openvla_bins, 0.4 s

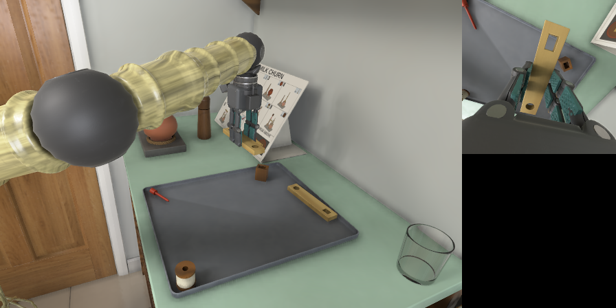R 34 -51 839, -2 89 46, 87 -21 45, 34. Base. Camera 521, 3 -89 -46

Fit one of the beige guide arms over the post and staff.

85 73 156 128 132 129 0 128 128 128
